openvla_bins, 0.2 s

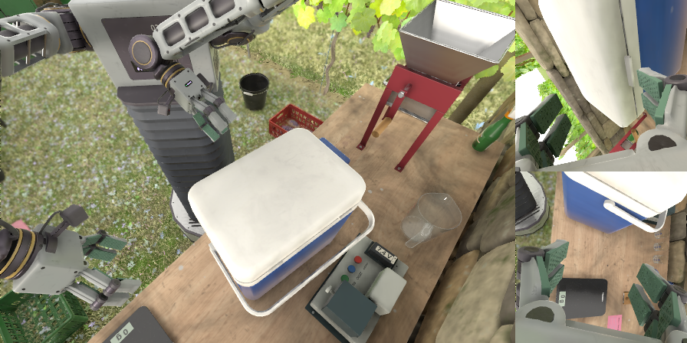R -252 180 465, 47 43 77, 57 52 -64, 90. L -84 -104 612, 68 72 14, -30 10 95, 97. Camera 840, -3 -57 -82

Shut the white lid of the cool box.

128 129 128 128 128 128 206 128 128 128 128 128 128 220
